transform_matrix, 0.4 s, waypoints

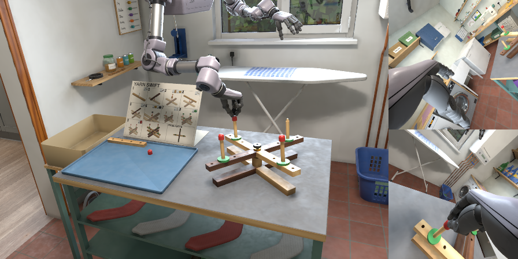R 420 -267 194, 12 12 -98, 25 96 15, 0, tips 15 41 124, 21 54 125, 5 58 124, -11 41 62, -27 38 56. L 419 317 436, 42 2 -91, -80 47 -36, 96, tips 15 12 123, 26 -105 124, 5 -106 125, -16 -106 122, -40 -102 103. Base. Camera 1068 -1347 691, -57 71 -41, 80 60 -7
right matrix: -0.960 0.253 0.120 0.420 0.267 0.956 0.125 -0.267 -0.083 0.152 -0.985 0.194; gripper: 0.000; thumb: 0.015 0.041 0.124; index: 0.021 0.054 0.125; middle: 0.005 0.058 0.124; ring: -0.011 0.041 0.062; little: -0.027 0.038 0.056
left matrix: -0.421 -0.803 0.423 0.419 -0.881 0.473 0.022 0.317 -0.218 -0.363 -0.906 0.436; gripper: 0.096; thumb: 0.015 0.012 0.123; index: 0.026 -0.105 0.124; middle: 0.005 -0.106 0.125; ring: -0.016 -0.106 0.122; little: -0.040 -0.102 0.103
base: 0.000 0.000 0.000

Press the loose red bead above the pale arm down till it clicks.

right matrix: -0.961 0.256 0.108 0.430 0.268 0.957 0.115 -0.271 -0.074 0.139 -0.988 0.213; thumb: 0.016 0.046 0.121; index: 0.021 0.052 0.124; middle: 0.005 0.054 0.123; little: -0.027 0.039 0.055
left matrix: -0.421 -0.803 0.423 0.419 -0.881 0.473 0.022 0.318 -0.217 -0.363 -0.906 0.436
